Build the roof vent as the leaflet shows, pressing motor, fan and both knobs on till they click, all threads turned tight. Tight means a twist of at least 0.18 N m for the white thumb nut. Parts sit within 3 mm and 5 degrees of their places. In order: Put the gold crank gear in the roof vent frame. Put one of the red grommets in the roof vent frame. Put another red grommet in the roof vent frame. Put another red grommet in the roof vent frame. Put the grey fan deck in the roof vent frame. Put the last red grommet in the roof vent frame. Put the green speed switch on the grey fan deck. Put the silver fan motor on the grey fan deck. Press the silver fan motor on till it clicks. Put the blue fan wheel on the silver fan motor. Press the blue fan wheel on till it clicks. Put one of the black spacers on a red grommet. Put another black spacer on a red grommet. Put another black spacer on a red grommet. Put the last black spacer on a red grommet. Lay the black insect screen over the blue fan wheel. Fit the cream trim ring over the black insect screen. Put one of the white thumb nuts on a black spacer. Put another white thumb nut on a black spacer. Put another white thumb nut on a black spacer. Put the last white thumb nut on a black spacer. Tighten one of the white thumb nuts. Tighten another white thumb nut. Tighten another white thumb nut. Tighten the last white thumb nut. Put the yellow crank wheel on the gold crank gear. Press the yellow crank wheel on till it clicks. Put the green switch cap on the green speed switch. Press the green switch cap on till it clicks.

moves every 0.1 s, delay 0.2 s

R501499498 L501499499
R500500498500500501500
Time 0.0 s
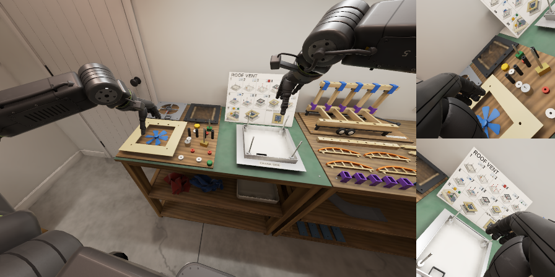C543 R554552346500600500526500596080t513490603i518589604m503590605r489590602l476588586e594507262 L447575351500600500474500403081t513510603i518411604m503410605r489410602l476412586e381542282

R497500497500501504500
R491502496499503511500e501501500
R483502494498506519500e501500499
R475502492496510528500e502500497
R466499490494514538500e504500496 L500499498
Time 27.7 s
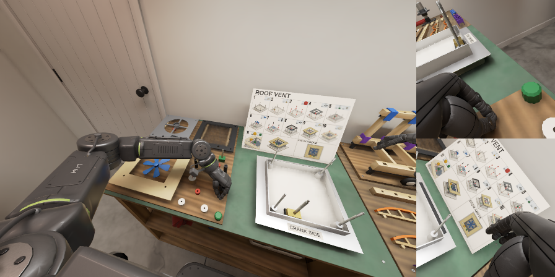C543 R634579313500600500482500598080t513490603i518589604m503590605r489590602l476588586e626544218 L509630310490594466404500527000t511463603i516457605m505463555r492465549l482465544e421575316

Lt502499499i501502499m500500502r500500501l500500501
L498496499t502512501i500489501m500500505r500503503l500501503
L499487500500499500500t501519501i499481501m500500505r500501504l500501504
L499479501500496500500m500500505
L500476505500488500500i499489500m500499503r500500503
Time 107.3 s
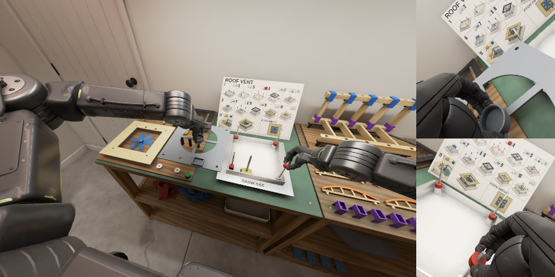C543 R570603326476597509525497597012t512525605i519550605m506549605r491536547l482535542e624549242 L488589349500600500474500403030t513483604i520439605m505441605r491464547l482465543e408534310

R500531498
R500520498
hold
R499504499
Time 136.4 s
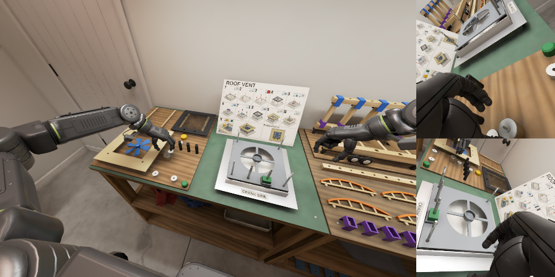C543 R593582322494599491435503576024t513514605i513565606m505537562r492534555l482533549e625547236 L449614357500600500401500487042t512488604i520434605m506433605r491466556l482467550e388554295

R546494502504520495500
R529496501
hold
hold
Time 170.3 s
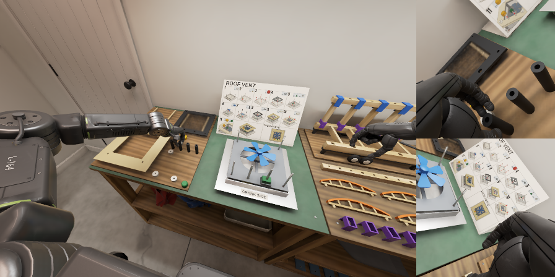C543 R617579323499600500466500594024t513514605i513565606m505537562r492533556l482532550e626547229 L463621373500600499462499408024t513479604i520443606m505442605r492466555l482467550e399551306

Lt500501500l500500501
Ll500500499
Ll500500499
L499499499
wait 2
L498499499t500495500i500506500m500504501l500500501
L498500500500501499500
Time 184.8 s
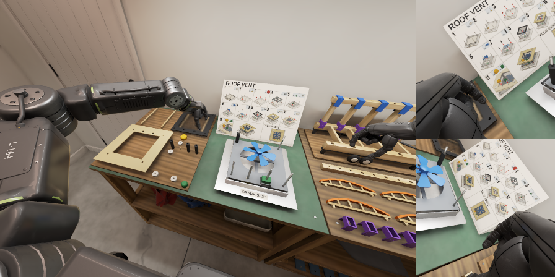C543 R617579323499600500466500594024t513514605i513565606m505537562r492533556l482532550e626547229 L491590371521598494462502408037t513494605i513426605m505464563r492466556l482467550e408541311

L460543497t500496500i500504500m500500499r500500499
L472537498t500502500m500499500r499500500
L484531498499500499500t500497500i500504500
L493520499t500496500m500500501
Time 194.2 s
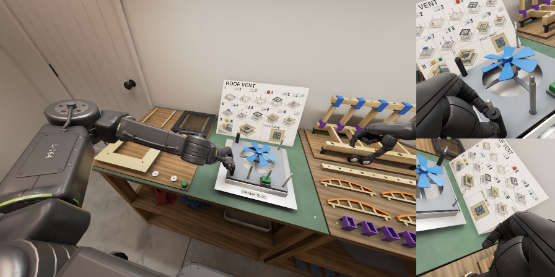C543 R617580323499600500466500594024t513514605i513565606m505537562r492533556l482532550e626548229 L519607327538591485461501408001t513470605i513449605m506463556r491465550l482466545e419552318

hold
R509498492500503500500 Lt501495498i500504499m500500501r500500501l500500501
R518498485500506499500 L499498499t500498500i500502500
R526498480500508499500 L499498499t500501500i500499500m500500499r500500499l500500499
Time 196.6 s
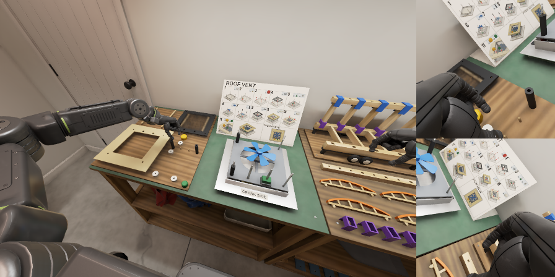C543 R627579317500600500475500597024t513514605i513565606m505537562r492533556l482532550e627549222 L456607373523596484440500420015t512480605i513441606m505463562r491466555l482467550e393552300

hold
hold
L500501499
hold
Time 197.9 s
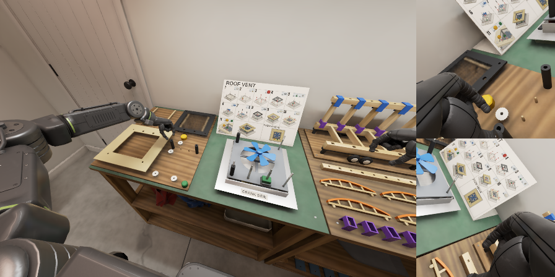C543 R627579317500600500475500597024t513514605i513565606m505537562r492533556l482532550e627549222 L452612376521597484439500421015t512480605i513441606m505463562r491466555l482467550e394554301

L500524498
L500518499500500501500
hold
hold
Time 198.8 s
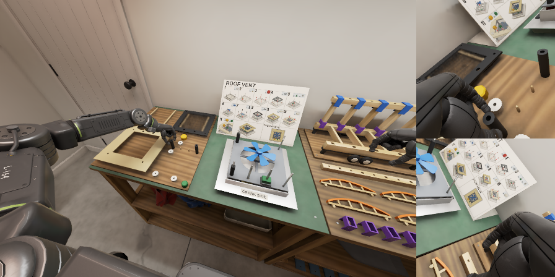C543 R627579317500600500475500597024t513514605i513565606m505537562r492533556l482532550e627549222 L452621376520597484438500421014t512479605i513442606m505463562r491466555l482467550e395557302

L499501499t500494500i500506500
L500501499t500494500i500506500
L500501499t500497499i500503499
Lt500493498i501507498m500500498r500500499l500500499
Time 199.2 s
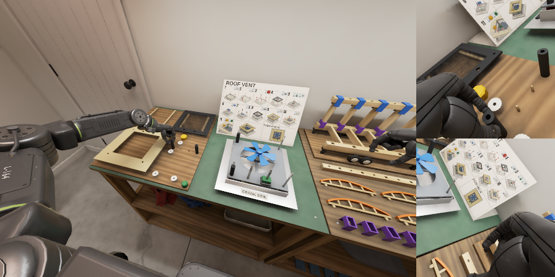C543 R627579317500600500475500597024t513514605i513565606m505537562r492533556l482532550e627549222 L452621376521596484438500421005t513473605i513448606m505463562r491466555l482467550e395557302

Lm500500497r500500497l500500498
Lt500491498i501508498
Lt501492498m500500497l501500498
Lr500500498l501499498
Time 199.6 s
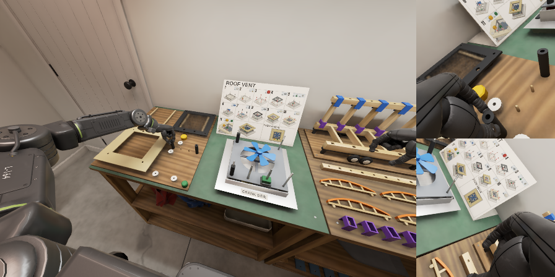C543 R627579317500600500475500597024t513514605i513565606m505537562r492533556l482532550e627549223 L452621376521596484438500421004t512472605i513449606m505463561r491466554l482467549e395557303

hold
Lm500500498r500499498
hold
L500499499
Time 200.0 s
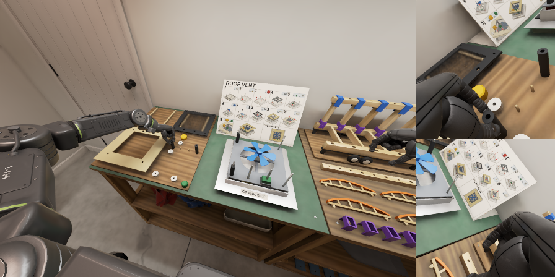C543 R627579317500600500475500597024t513514605i513565606m505537562r492533556l482532550e627549223 L452621376521596484438500421003t513472605i513449606m505463558r492466551l482466546e395557303

L503490497
L509480494
Re500500502 L526472485e499483499
L545470475
L561471466
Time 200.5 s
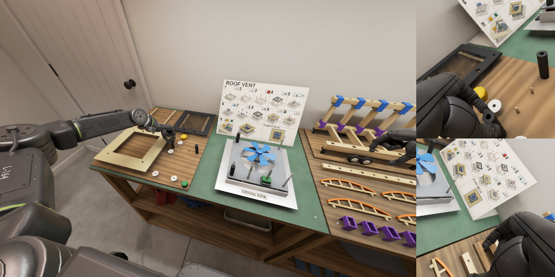C543 R627579317500600499475501597024t513514605i513565606m505537562r492533556l482532550e627549222 L453618375521596484438500421004t513472605i513449606m505463557r492465551l482466546e394555302

L570472461
L573471459500500500500e518477514
L574471459e524476518
L574471458e531475521
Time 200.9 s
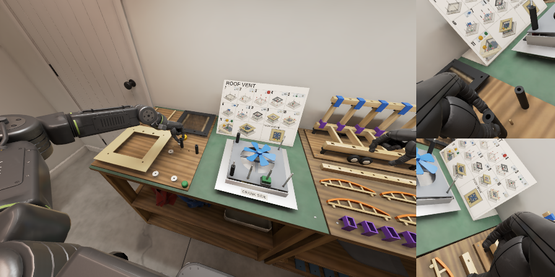C543 R627579317500600500475501597024t513514605i513565606m505537562r492533556l482532550e627549223 L471610366520597484438500421004t513472605i513449606m505463557r492465551l482466546e397549304

L574472458e537476523
L574472458e541476523
L574472458e549478524
L574472459e553476522
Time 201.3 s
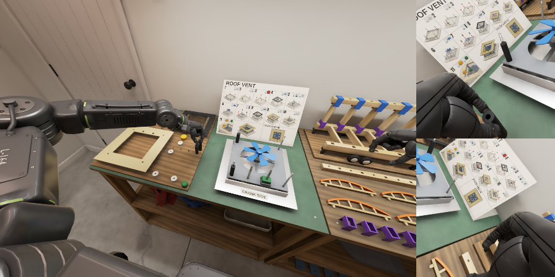C543 R627579317500600500475501597024t513514605i513565606m505537562r492533556l482532550e627549223 L495601353520597484438500421004t513472605i513449606m505463557r492465551l482466546e407541311

L574471459
L574471458
L574471458
L574472458e571478508
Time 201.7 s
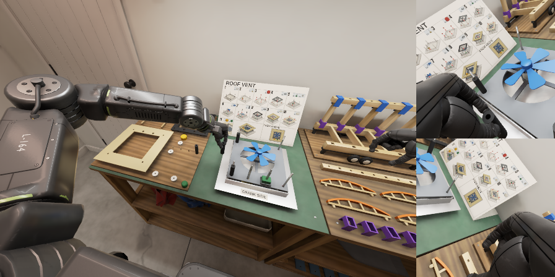C543 R627579317500600500475501597024t513514605i513565606m505537562r492533556l482532550e627549222 L518592341520597484439500421004t513472605i513449606m505463557r492465551l482466546e424534317

L573472458e573479503
L573472458e575479497
L572474459500499499500e575483492
L568485461e572490489
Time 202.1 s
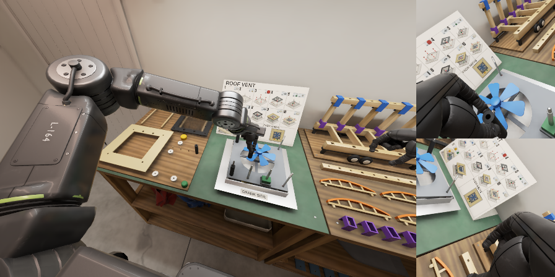C543 R627579317500600500475501597024t513514605i513565606m505537562r492533556l482532550e626549222 L538585330520597484439500421004t513472605i513449606m505463557r492465551l482466546e440528319

L559499466e565500489
L541514475e547506492
L523523486e529512497
L508520494
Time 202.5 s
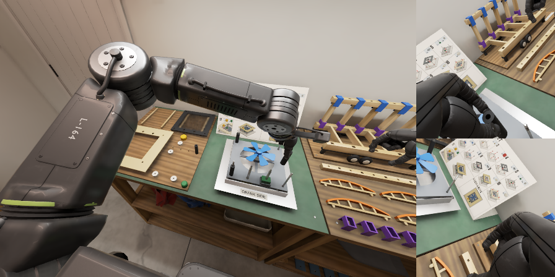C543 R627579317500600500475500597024t513514605i513565606m505537562r492533556l482532550e626549223 L560579318520597484439499421004t513472605i513449606m505463557r492465551l482466546e462524317

L501512498
L499504499
hold
hold
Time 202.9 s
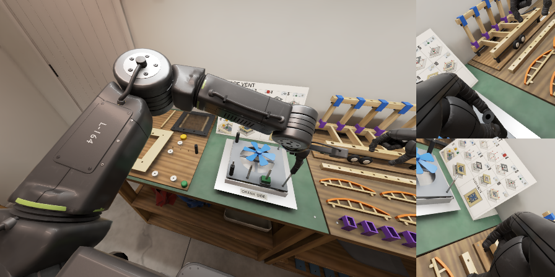C543 R626579317500600500475501597024t513514605i513565606m505537562r492533556l482532550e626549223 L566585315521597484439500421004t513472605i513449606m505463557r492465551l482466546e469527316

hold
hold
hold
L497499500
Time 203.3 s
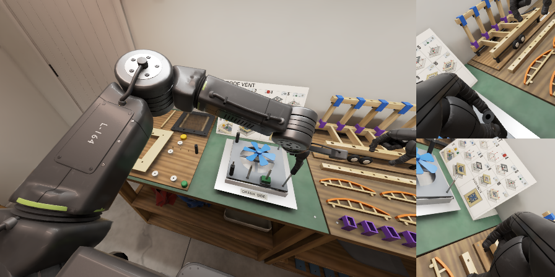C543 R627579317500600500475500597024t513514605i513565606m505537562r492533556l482532550e626549223 L567585315521597484439500421004t513472605i513449606m505463557r492465551l482466546e469527316

L497499500
hold
hold
hold
hold
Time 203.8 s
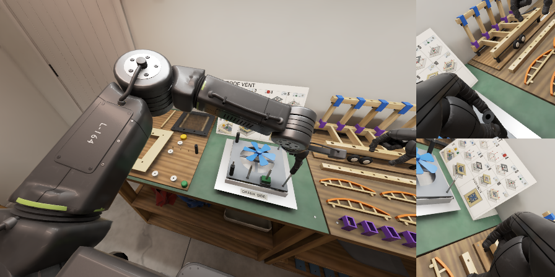C543 R627579317500600500475500597024t513514605i513565606m505537562r492533556l482532550e626549223 L566585315521597484439500421004t513472605i513449606m505463557r492465551l482466546e469527316

L498499498501500499500
L497498497
L497500497
L497503497501500499500
L498505498
L499507499
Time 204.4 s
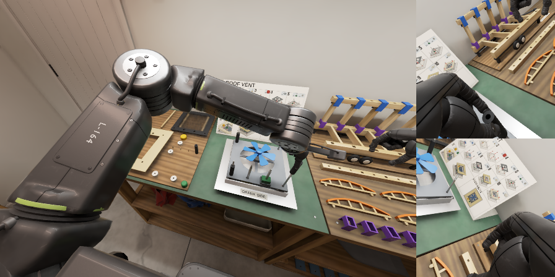C543 R627579317500600500475500597024t513514605i513565606m505537562r492533556l482532550e626549223 L566585314521597485439501421004t513472605i513449606m505463557r492465551l482466546e469527316

hold
hold
L498501499
hold
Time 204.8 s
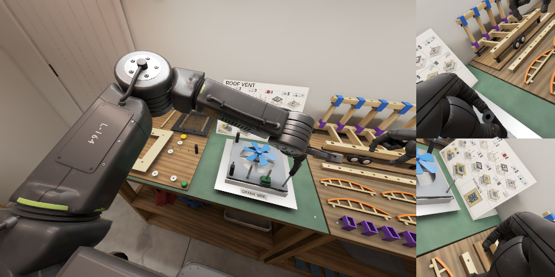C543 R627579317500600500475500597024t513514605i513565606m505537562r492533556l482532550e626549223 L566587314522596485439502421004t513472605i513449606m505463557r492465551l482466546e469527316

hold
hold
L499510499
L499522499
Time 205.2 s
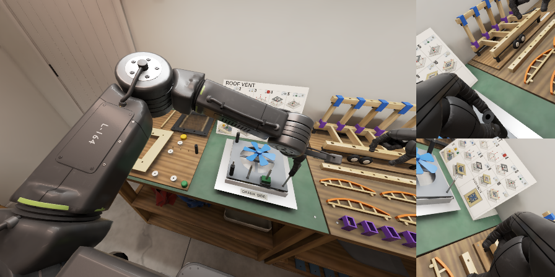C543 R626579317500600500475500597024t513514605i513565606m505537562r492533556l482532550e626549223 L566587314522596485439502421004t513472605i513449606m505463557r492465551l482466546e469528316

L499535499
L499542499e508523505
L498542499e507524505
L498537499e508520503
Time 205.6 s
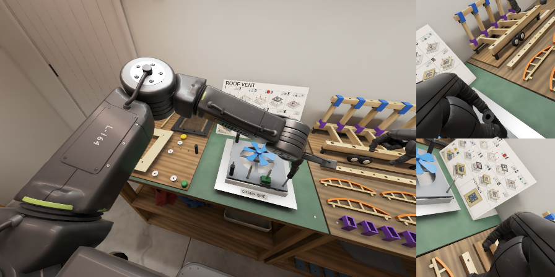C543 R627579317500600500475500597024t513514605i513565606m505537562r492533556l482532550e626549223 L566593314522596485439502421004t513472605i513449606m505463557r492465551l482466546e470531317

L498525499e506515502
hold
hold
hold
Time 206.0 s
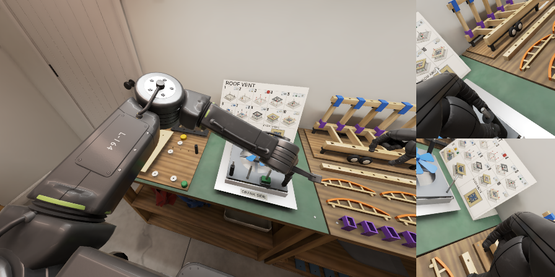C543 R626579317500600500475500597024t513514605i513565606m505537562r492533556l482532550e626549223 L566606314522596485439502421004t513472605i513449606m505463557r492465551l482466546e472538319

hold
Lt500494498i501506498
Lt500498500i500502500
L499498499t500501500i500499500
L499495499t500501500i500499500
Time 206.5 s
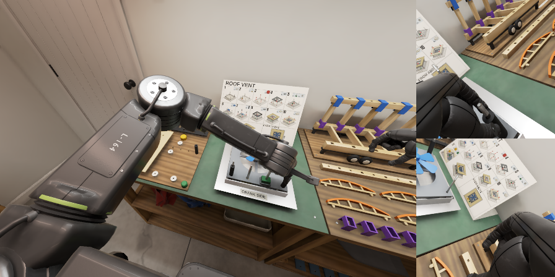C543 R626579317500600500475500597024t513514605i513565606m505537562r492533556l482532550e626549223 L566606314522596485439502421004t513472605i513449606m505463557r492465551l482466546e472538319

L499485499t500502500i500498500
L497473500t500503500i500498500
L491457504t500505499i499495499m500500501r500500501l500500501
L482449509500499499500t500506499i499494499m500500502r500500502e476471498
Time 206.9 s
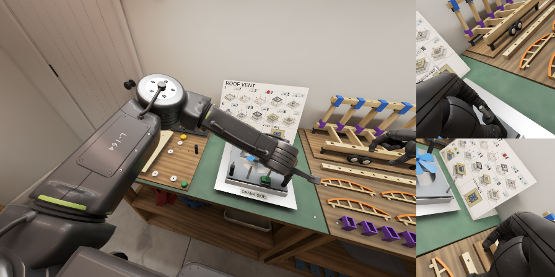C543 R626579317500600500475500597024t513514605i513565606m505537562r492533556l482532550e626549222 L566604314522596485439502421007t512474605i513447606m505463557r492465551l482466546e472538318

L464460521499497499500i500495499m500499503e459476502
L447480532499495498500m500500502r500500502l500500501e444488506
L433499541498494498500t500501500m500500502l500500501e433502509
L427510545498494498500r500500502l500500501e428510507
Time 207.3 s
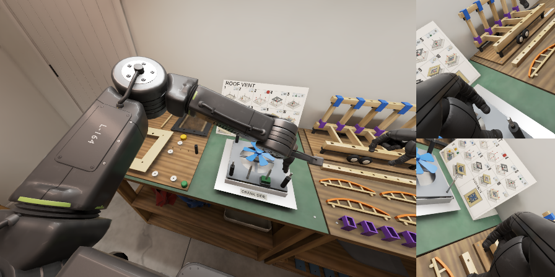C543 R626579317500600500475500597024t513514605i513565606m505537562r492533556l482532550e626549223 L557590320523596486441502419016t512480604i513441605m505462559r492465553l482466547e460529319

L425515546498494499500i500501500m500500502l500500501e428514503
L425517545498494499500e430515497
L426518545498494499500r500501501l500500501e432515492
L425518546498493498500e436516488
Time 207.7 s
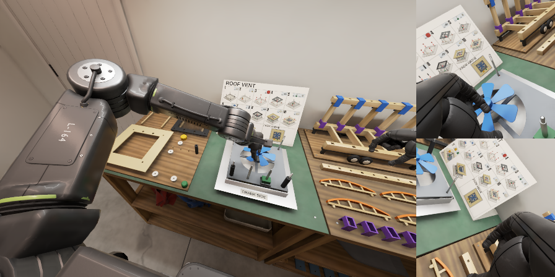C543 R627579317500600500475500597024t513514605i513565606m505537562r492533556l482532550e626549222 L536594334526595485447502415016t512481604i513441605m505463561r492465554l482466548e438532320

L425518546498493498500m500501501l500501501e441517485
L425518546499493498500l501501501e445515482
L425518546499493498500e450514480
L425517545499493499500
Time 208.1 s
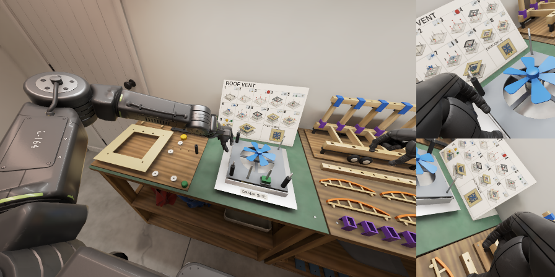C543 R627579317500600500475500597024t513514605i513565606m505537562r492533556l482532550e626549222 L513600348530594485453501412015t512481604i513442605m505464562r492466555l482467549e418537316

L428517543499494499500
L435518539499494499500
L452521529
L469524518499497499500
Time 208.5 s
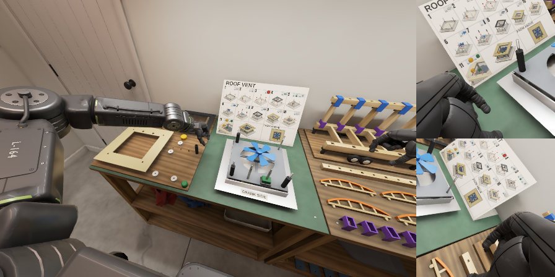C543 R627579317500600500475500597024t513514605i513565606m505537562r492533556l482532550e627549222 L491605362532594486459500409015t512481604i513442605m505464562r492466555l482467550e405542310

L485519508
L494511503500499500500
hold
hold
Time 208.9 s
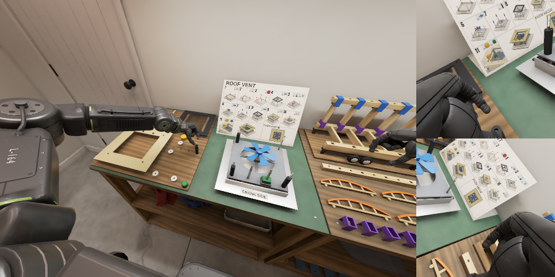C543 R627579317500600500475501597024t513514605i513565606m505537562r492533556l482532550e627549222 L483612367534593486461500408015t512481604i513442605m505464562r492467555l482467550e403546309

hold
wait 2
L500500498
L501500498
hold
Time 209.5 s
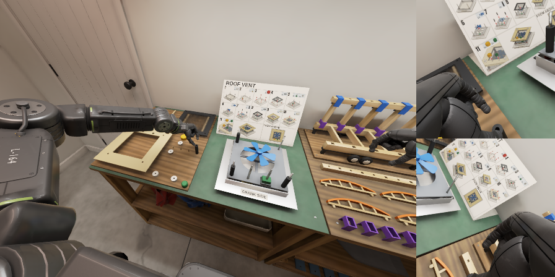C543 R627579317500600500475500597024t513514605i513565606m505537562r492533556l482532550e627549222 L483612367533593486461500408015t512481604i513442605m505464562r492466555l482467550e403546309

hold
hold
hold
L499509499t500497500i500502500
L499518500t500494499i500505499m500500498r500499498l500500499
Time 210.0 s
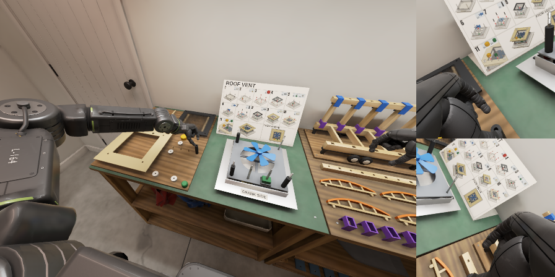C543 R627579317500600500475500597024t513514605i513565606m505537562r492533556l482532550e627549222 L484612367533593486461500408015t512481604i513442605m505464562r492466555l482467550e403546309

L499525500t500498500i500501500m500499500r500499500l500501500
L499525500t500501500r500500501l500500501
L498518500m500500501l500500501
L499510499
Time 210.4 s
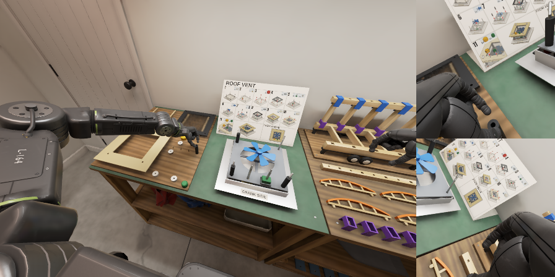C543 R627579317500600500475500597024t513514605i513565606m505537562r492533556l482532550e627549222 L484618367533593486461500408011t512477604i513444605m505463562r492466555l482467550e404549310

hold
hold
hold
Lt500497500i499502500
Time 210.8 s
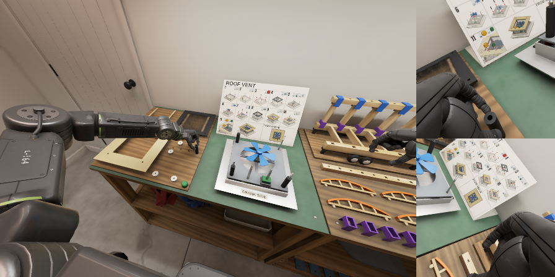C543 R627579317500600500475500597024t513514605i513565606m505537562r492533556l482532550e627549222 L483621367533593486461500408013t512479604i513443605m505464562r492466556l482467550e405550310

L499500499500501500500t501495500i500504500
L499501499t500495500i500504500
Lt500496500i500505500
L500501499t500496500i500504500
L500501499t500496500i501505500
